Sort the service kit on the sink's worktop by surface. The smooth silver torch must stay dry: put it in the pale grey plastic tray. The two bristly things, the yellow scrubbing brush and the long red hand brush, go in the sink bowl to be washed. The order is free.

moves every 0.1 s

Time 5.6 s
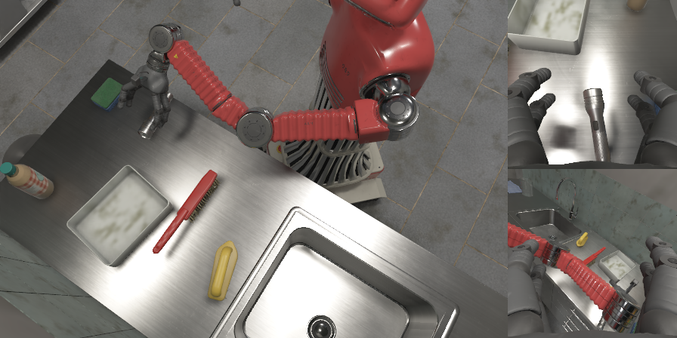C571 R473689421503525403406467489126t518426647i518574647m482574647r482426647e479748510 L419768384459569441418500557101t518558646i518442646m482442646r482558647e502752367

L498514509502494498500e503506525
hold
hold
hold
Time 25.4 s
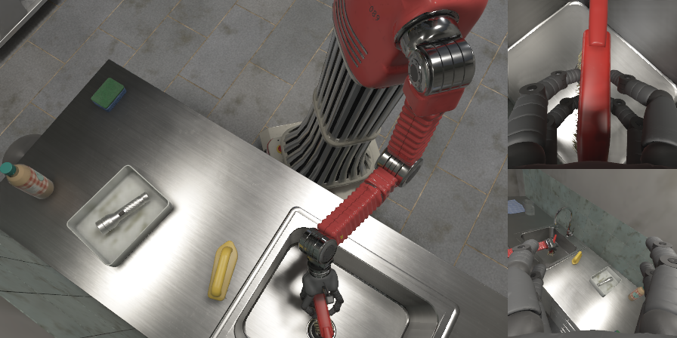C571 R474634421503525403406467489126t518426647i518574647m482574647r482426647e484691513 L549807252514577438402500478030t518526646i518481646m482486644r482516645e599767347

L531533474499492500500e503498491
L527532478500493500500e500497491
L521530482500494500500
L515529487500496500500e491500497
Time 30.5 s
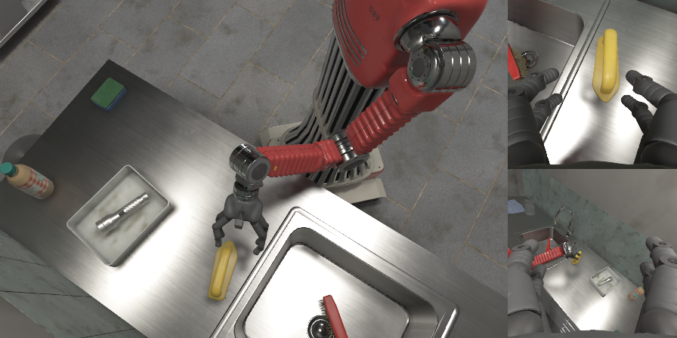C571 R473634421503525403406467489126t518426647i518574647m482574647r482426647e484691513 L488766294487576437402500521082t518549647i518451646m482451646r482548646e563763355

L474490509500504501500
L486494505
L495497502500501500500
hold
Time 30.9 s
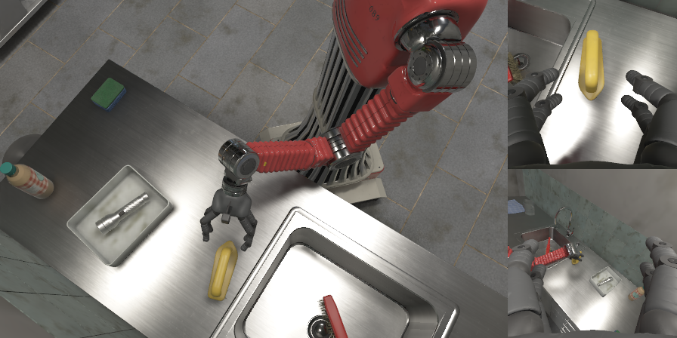C571 R474634421503525403406467489126t518426647i518574647m482574647r482426647e484691513 L483764296485577437403500523082t518549647i518451646m482451646r482548646e557761356

hold
hold
hold
L500506495t500496500i500504500m500504500r500496500
L499515490t500492500i500508500m500508500r500492500
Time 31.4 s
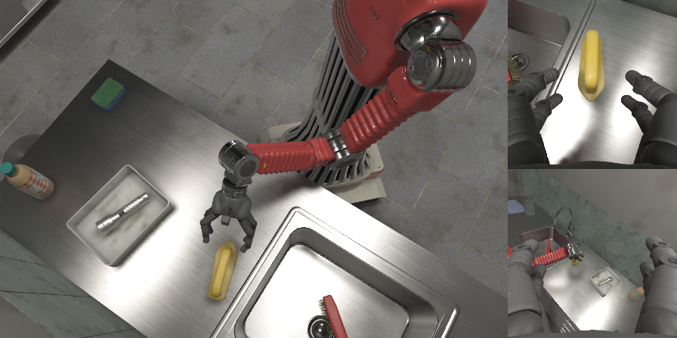C571 R474634421503525403406467489126t518426647i518574647m482574647r482426647e484691513 L482766294485577438403500523078t518547647i518453646m482453646r482547646e558761356

L499523487t500489500i500511500m500511500r500489500
L499526487t500490500i500512500m500512500r500488500
L499527490t500490500i500512500m500512500r500488500e509504496
L499524494t500490500i500512500m500512500r500488500e509503497
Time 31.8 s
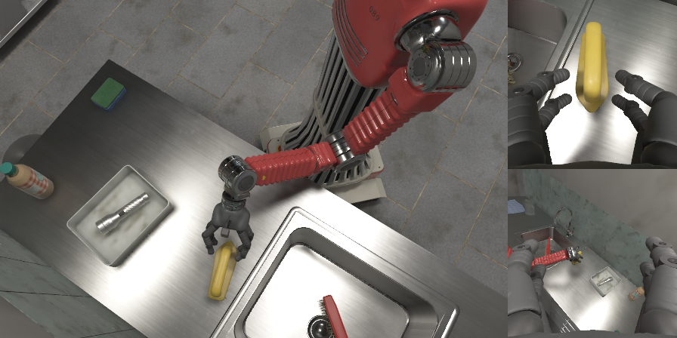C571 R474634421503525403406467489126t518426647i518574647m482574647r482426647e484691513 L482777290485577437403500523052t518534647i518466646m482466646r482533646e561762355

L500520497t500489500i500512500m500512500r500488500e507503499
L501515500t500489500i500512500m500511500r500488500
L501508501t500489500i500512500m500511500r500489500
Lt500489500i500511500m500511500r500489500
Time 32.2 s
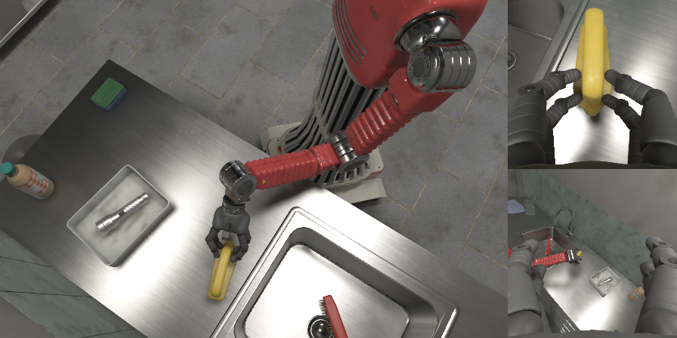C571 R474634421503525403406467489126t518426647i518574647m482574647r482426647e484691513 L481783289485577437403500523025t518520647i518480647m482479646r482520646e563763355

Lt500489500i500511500m500511500r500489500
Lt500494498i500509497m500508497r500491497
L501499500t500484492i500524488m500523489r500478489
Lt500475486i500537478m500535479r500466479
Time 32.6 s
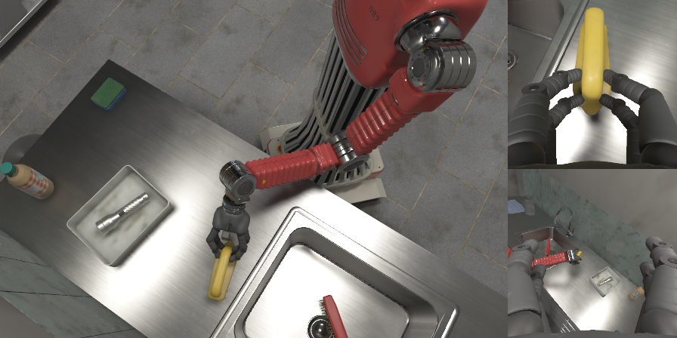C571 R474634421503525403406467489126t518426647i518574647m482574647r482426647e484691513 L481783289485577438403500523021t518518647i518482647m482483646r482516646e563763355

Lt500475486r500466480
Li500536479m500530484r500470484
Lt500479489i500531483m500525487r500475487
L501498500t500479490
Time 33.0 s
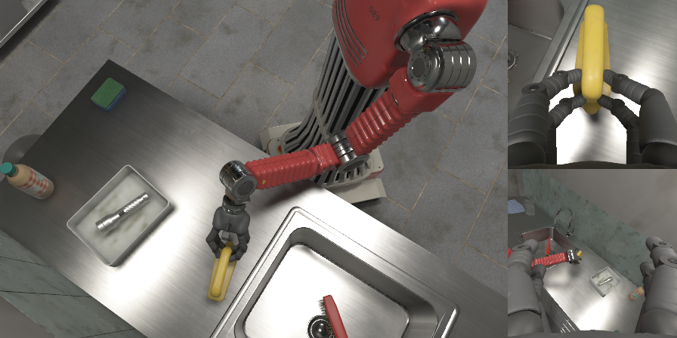C571 R474634421503525403406467489126t518426647i518574647m482574647r482426647e484691513 L482783289485577438403500523020t518518646i518482646m482485645r482515645e563763355

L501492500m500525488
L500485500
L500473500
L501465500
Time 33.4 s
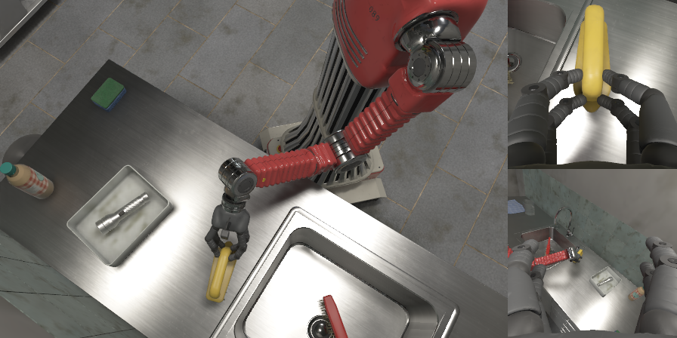C571 R474634421503525403406467489126t518426647i518574647m482574647r482426647e484691513 L481775289485577438403500523020t518518646i518482646m482485645r482515645e561762354

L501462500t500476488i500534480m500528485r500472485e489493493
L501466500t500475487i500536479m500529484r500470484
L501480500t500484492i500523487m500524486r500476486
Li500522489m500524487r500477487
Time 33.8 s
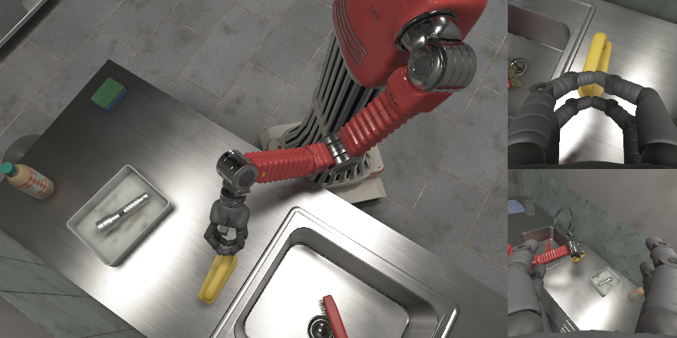C571 R474634421503525403406467489126t518426647i518574647m482574647r482426647e484691513 L481765289485577438403500523000t518507642i518497640m482495641r482505641e557760352

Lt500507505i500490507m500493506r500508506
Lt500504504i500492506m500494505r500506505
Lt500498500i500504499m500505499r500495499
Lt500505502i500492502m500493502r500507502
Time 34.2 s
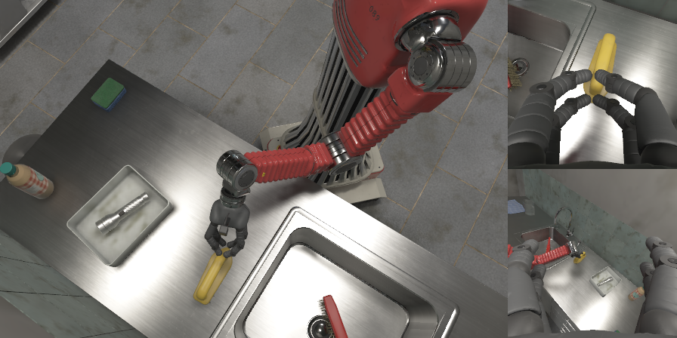C571 R474634421503525403406467489126t518426647i518574647m482574647r482426647e484691513 L481765289485577437403500523000t518509645i518494644m482493645r482507644e557760352

L501498501500502500500t500509501i500489501m500490501r500511501
L501498501500505500500t500514502i500484503m500485502r500515503
L501498502500506500500t500513500i500486501m500486501r500514501
L501498502500507500500t500512500i500487500m500487500r500513500
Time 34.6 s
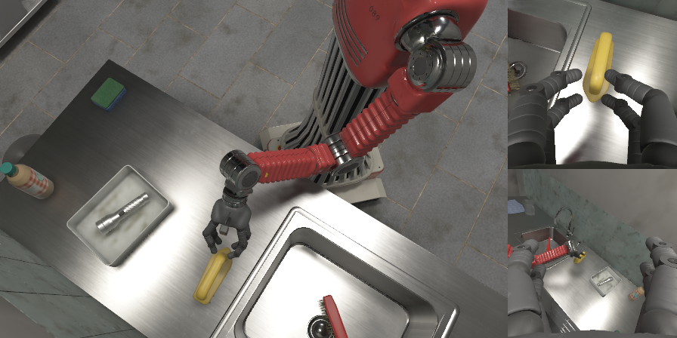C571 R474634421503525403406467489126t518426647i518574647m482574647r482426647e484691513 L481765290482577438404500528027t518522647i518480647m482480647r482520647e558760352

L501497503500508500500t500511500i500487500m500487500r500513500
L501497502500509500500t500511500i500488500m500488500r500512500
L501498502500509500500t500511500i500488500m500488500r500512500
L501498502500507500500t500511500i500488500m500488500r500512500
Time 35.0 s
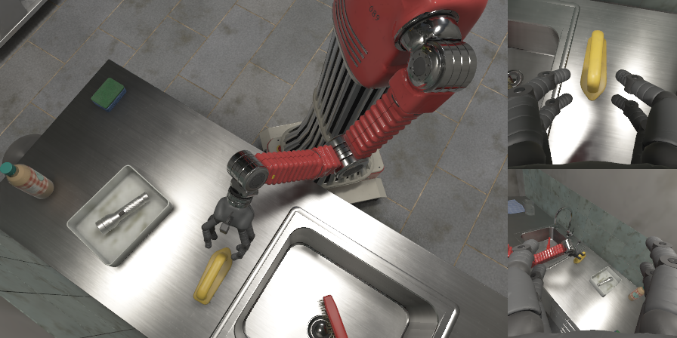C571 R474634421503525403406467488126t518426647i518574647m482574647r482426647e484691513 L481764291474577441409500541058t518537647i518464647m482464647r482536647e561762351

L501498502500506500500t500511500i500488500m500488500r500512500
L501498501500505500500t500510500i500489500m500489500r500511500
hold
hold
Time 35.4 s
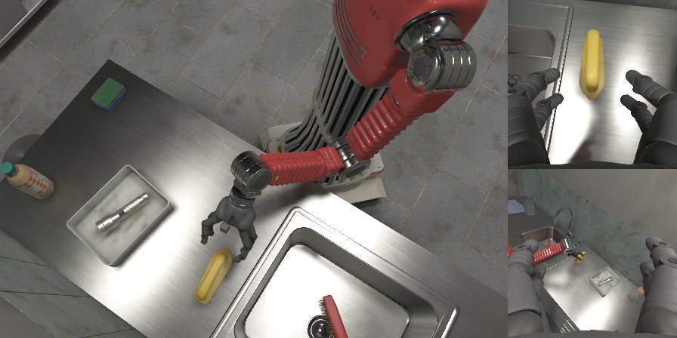C571 R474634421503525403406467488126t518426647i518574647m482574647r482426647e484691513 L481764291471577443411500546081t518549647i518452647m482452647r482548647e563762350

hold
hold
L498507496t500497500i500502500m500502500r500498500
L496515491t500493500i500506500m500506500r500494500
L494522488t500490500i500509500m500509500r500491500e505501495
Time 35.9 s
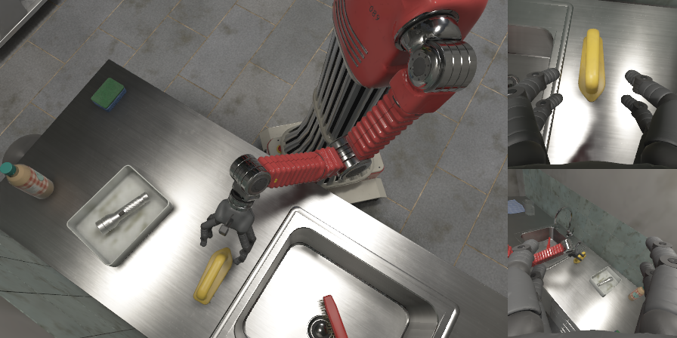C571 R474634421503525403406467489126t518426647i518574647m482574647r482426647e484691513 L480767289471577443411500546078t518546647i518453647m482453647r482547647e563762350

L494525488500500501500t500490500i500511500m500511500r500489500
L495527490t500491500i500512500m500511500r500488500
L498525494t500490500i500512500m500512500r500488500
L499521498t500490500i500512500m500512500r500488500
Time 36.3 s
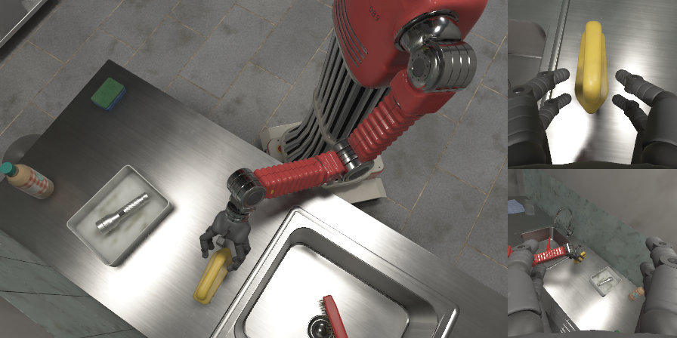C571 R474634421503525403406467489126t518426647i518574647m482574647r482426647e484691513 L478778285470577443411500546052t518534647i518466647m482465647r482534647e565763349

L501516500t500489500i500512500m500512500r500488500
L501507500t500489500i500512500m500512500r500488500
L501501500t500489500i500512500m500512500r500488500
Lt500489500i500512500m500512500r500488500
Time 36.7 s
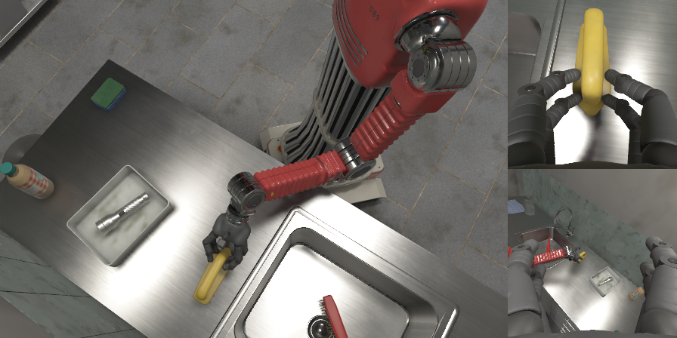C571 R474634421503525403406467489126t518426647i518574647m482574647r482426647e484691513 L478783285470576443411500546025t518520647i518480647m482479647r482520647e567763350

Lt500498499i500504499m500504499r500496499
Lt500489494i500517492m500517492r500483492
Lt500479489i500531483m500530483r500470483
Lt500474487i500536479m500536479r500464479
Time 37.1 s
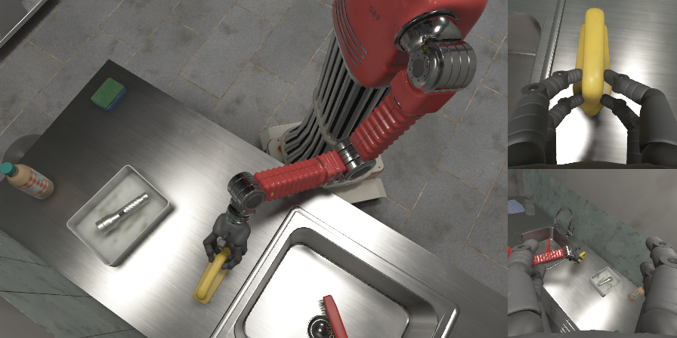C571 R474634421503525403406467489126t518426647i518574647m482574647r482426647e484691513 L478783285470577443411500546021t518518646i518482646m482482646r482518646e567763350

Li500535480
Lm500534482r500466481
L501497500
L501493500t499478489i500532483m500527486r500473486
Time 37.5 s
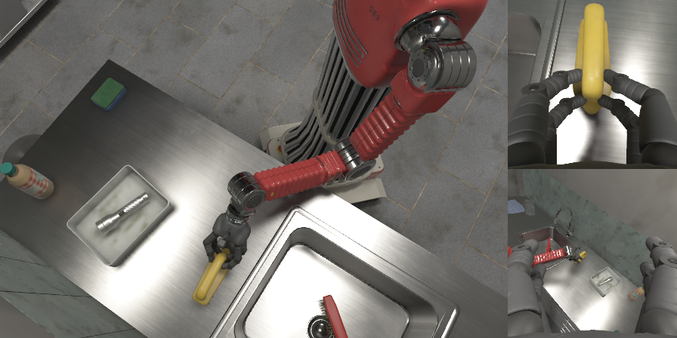C571 R474634421503525403406467489126t518426647i518574647m482574647r482426647e484691513 L478782285470577443411500546020t519518646i518483646m482485645r482515645e567763350

L500485500t499483492i500525488m500520491r500479491
L500473500e494496493
L501465500
L501462500t500480491i500529485m500523489r500476488
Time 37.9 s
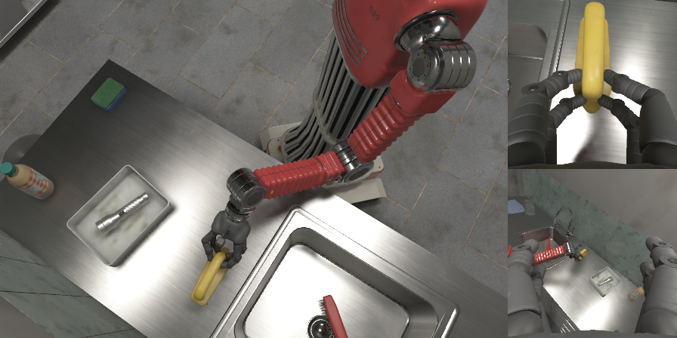C571 R474634421503525403406467489126t518426647i518574647m482574647r482426647e484691513 L478775285470577443411500546020t519518646i518482646m482485645r482515645e564762348

L501467501t500477489i500532482m500526486r500473486
L501479501t500475488i500535480m500530484r500469484
hold
hold
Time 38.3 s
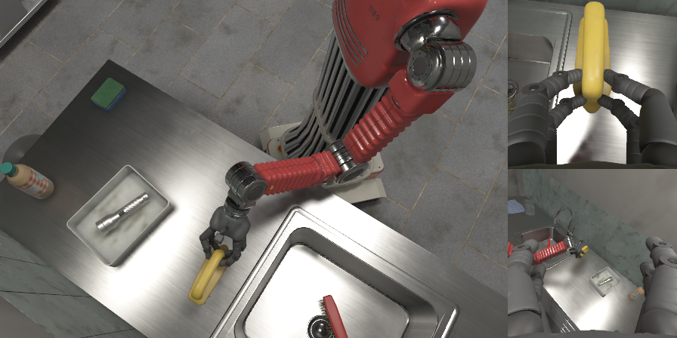C571 R474634421503525403406467489126t518426647i518574647m482574647r482426647e484691513 L478765285470577443411500546020t519518646i518483646m482485645r482515645e561760347

Lr500470483
L502499499
L512503494500503500500
L524508487500506500500e528508490
L538513480500508500500e542510487
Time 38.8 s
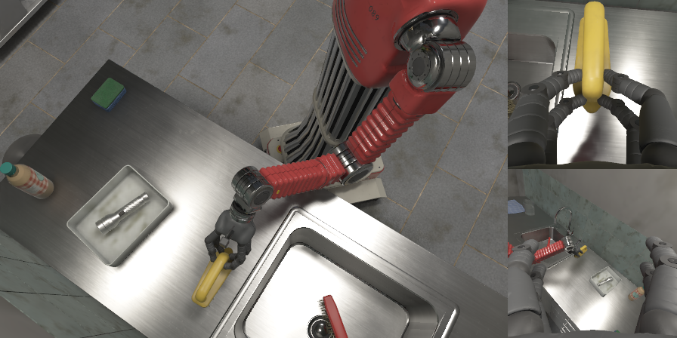C571 R473634421503525403406468489126t518426647i518574647m482574647r482426647e484691513 L482767283468577444413500549020t519518646i518482646m482485645r482515645e566762345

L546514477500509500500e551510488
L551513476499509501500e555508490
L554511476499509500500e557505491
L555510477500509500500e556501493
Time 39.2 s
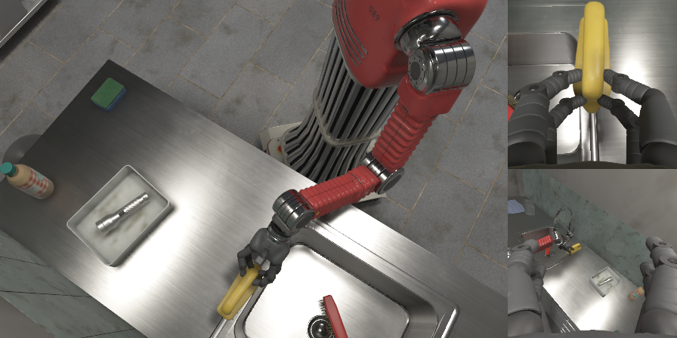C571 R474634421503525403406467488126t518426647i518574647m482574647r482426647e484691513 L502773273461576449420500560020t519518646i518482646m482485645r482515645e588765341

L553510479500508500500e553498495
L549519479500508500500
L543530480500508500500
L531542481500508500500
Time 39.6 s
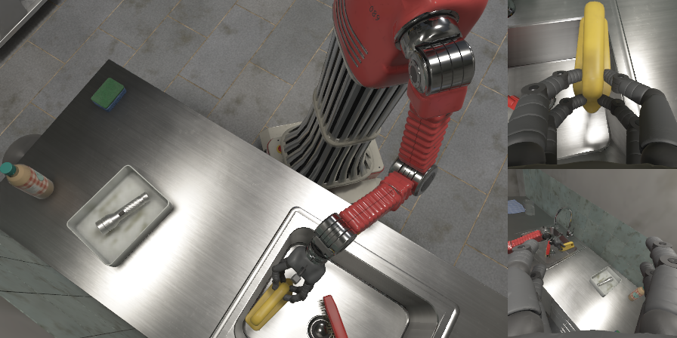C571 R474634421503525403406467488126t518426647i518574647m482574647r482426647e484691513 L522781265455577454428500570020t519518646i518483646m482485645r482515645e608764340

L521550484499507500500
L512554486499507500500t499475487i501536479m501529484
L507553489500506500500e508497497
L504550491500505500500e504497494
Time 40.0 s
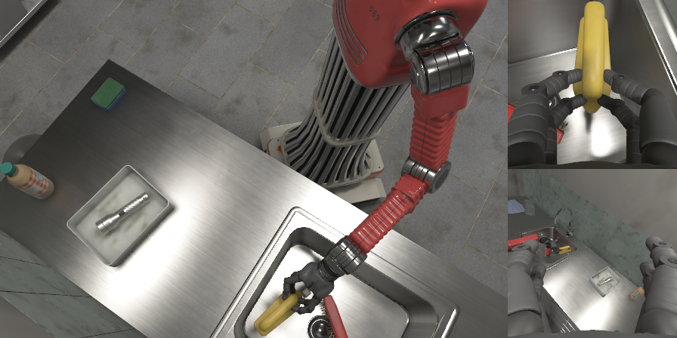C571 R474634421503525403406467489126t518426647i518574647m482574647r482426647e484691513 L528803258451577459436500577020t519518645i518482646m482485645r482515645e615762340

L503544493500504500500
L502537496499503500500
L501531498499502500500
L501525500
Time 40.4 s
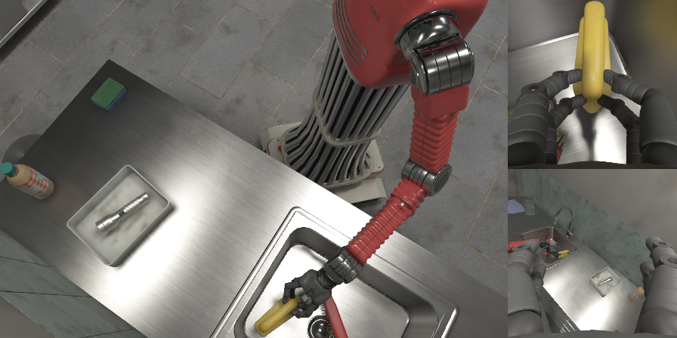C571 R474634421503525403406467489126t518426647i518574647m482574647r482426647e484691513 L529820256449576461439500579020t519518645i518482646m482485645r482515645e614762339

L501518500
L501510500
hold
hold
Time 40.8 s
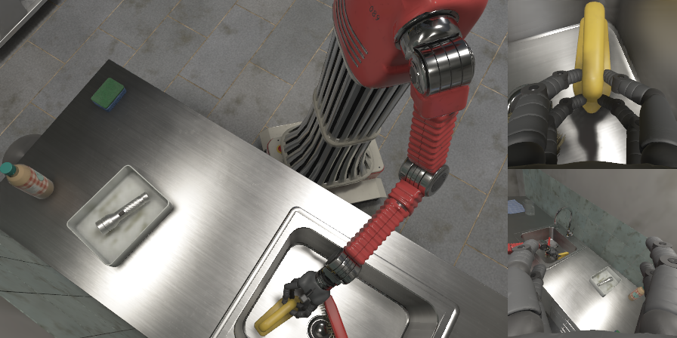C571 R474634421503525403406467489126t518426647i518574647m482574647r482426647e484691513 L529825256449576461439500580020t519518645i518482646m482485645r482515645e613763339

Lm501529485r501470484
Lt500481491i501528485m501522490r501477489
Lt500493497i500510496m500508497r500492497
Lt500501500i500500501m500499500r500501500
Li500499500
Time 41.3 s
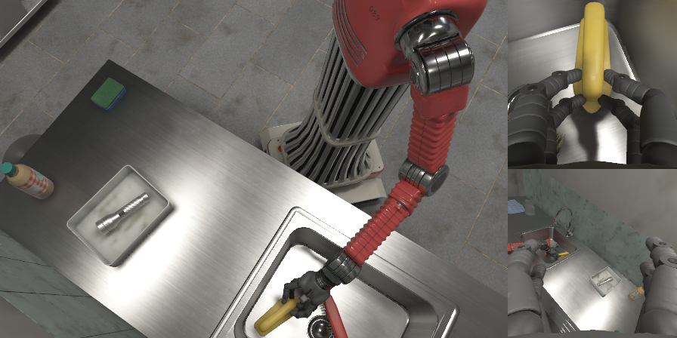C571 R474634421503525403406467489126t518426647i518574647m482574647r482426647e484691513 L529825256449577461439500580023t519519646i518481647m482484645r482516645e613763339

Lt500501500m500499500r500501500
Li500500499m500499500r500501500
Lt500502500i500498499m500497500r500503500
L500499500t500507500i500493500m500491501r500509501
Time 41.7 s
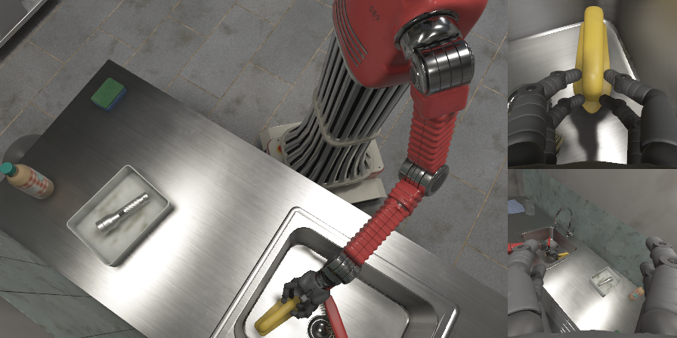C571 R474634421503525403406467489126t518426647i518574647m482574647r482426647e484691513 L529825256449576461439500580027t519521646i518479646m482482645r482518645e613763339

Lt500511500i500489500m500487501r500513501
Lt500510500i500490500m500488501r500513501
Lt500506501m500491501
Li500497500
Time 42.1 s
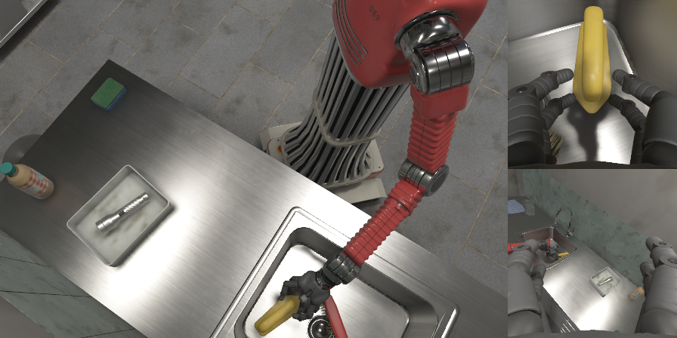C571 R474634421503525403406467489126t518426647i518574647m482574647r482426647e484691513 L529825256449576461439500580048t519532646i518469646m482469646r482531646e613763339

L501496501
L504486503
L509475506
L519468512
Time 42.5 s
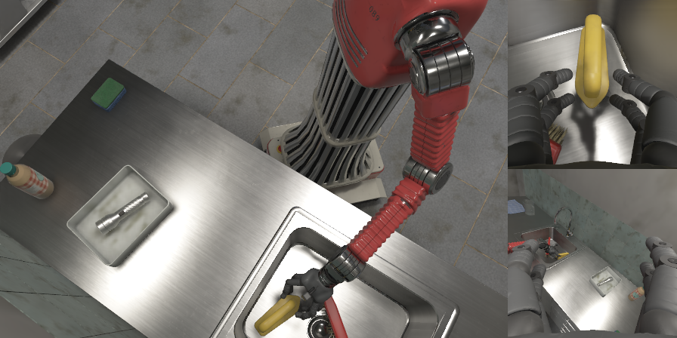C571 R474634421503525403406467488126t518426647i518574647m482574647r482426647e484691513 L531818258449576461439500579049t519532647i518468646m482468647r482532646e616762340

L528468518500500501500
L537471523
L541473525
L544470521499501501500e546483522
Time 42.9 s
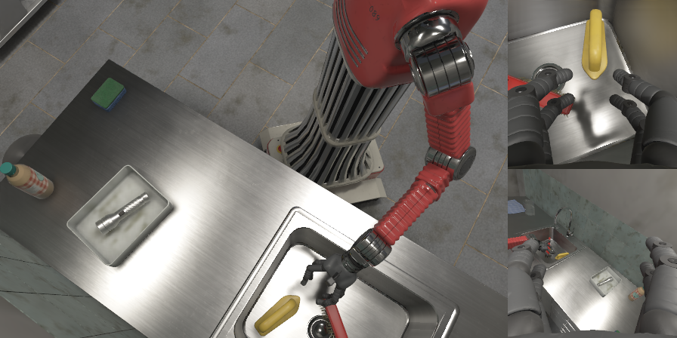C571 R474634421503525403406467488126t518426647i518574647m482574647r482426647e484691513 L544808266448576460439500579049t519532647i518468646m482468647r482532646e631759349

L543464515499501502500e545478517
L539459505499500502500e540476509
L536455497499500502500
L532453490
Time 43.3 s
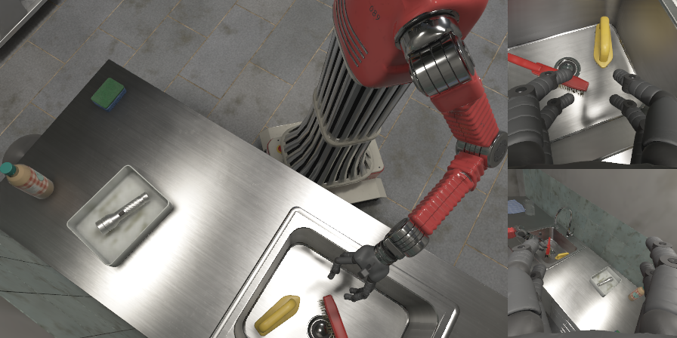C571 R474634421503525403406467488126t518426647i518574647m482574647r482426647e484691513 L562790269446574459440500580049t519532647i518468646m482468647r482532646e648750354

L530453487499500501500
L530453484499500502500
L528457483499500502500
L523466484499500502500
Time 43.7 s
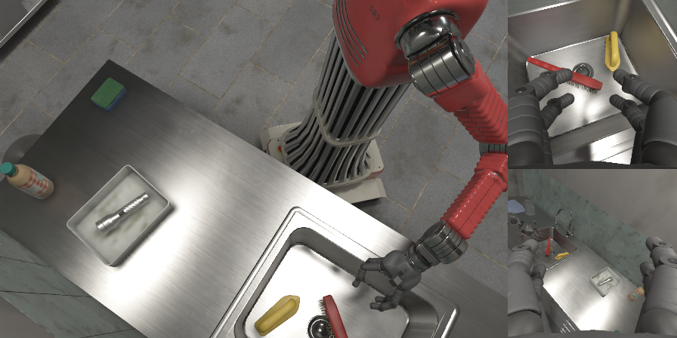C571 R474634421503525403406467488126t518426647i518574647m482574647r482426647e484691514 L574771263444572458440500580049t519532647i518468646m482468647r482532646e658740350

L517476487
L509487493499500501500
hold
L501499500
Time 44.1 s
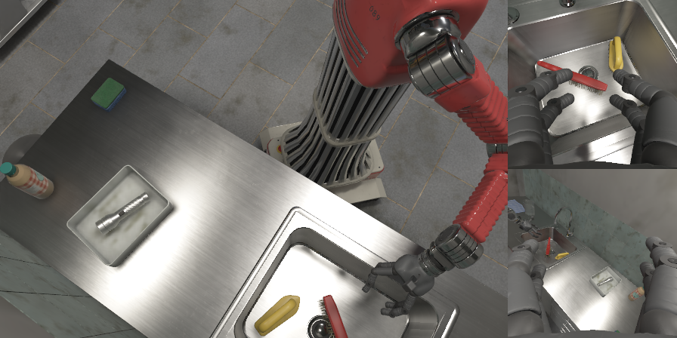C571 R474634421503525403406467489126t518426647i518574647m482574647r482426647e484691514 L577767260444571458440500580049t519532647i518468646m482468647r482532646e660737349

hold
hold
hold
hold
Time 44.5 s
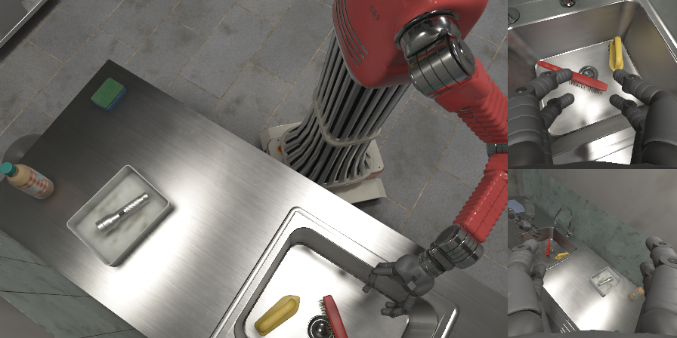C571 R474634421503525403406467489126t518426647i518574647m482574647r482426647e484691514 L577767260444571458440500580049t519532647i518468646m482468647r482532646e660737349

hold
hold
hold
hold
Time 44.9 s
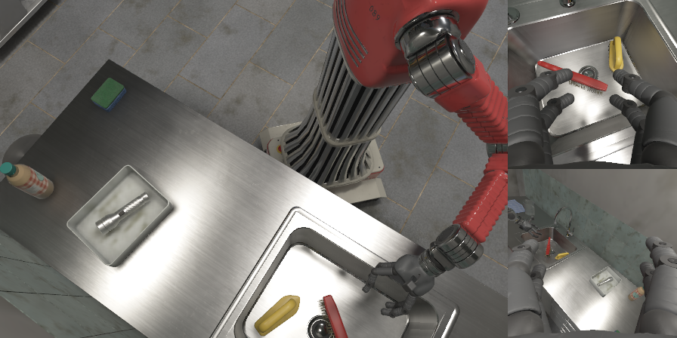C571 R474634421503525403406467489126t518426647i518574647m482574647r482426647e484691514 L577767260444571458440500580049t519532647i518468646m482468647r482532646e660737349

done
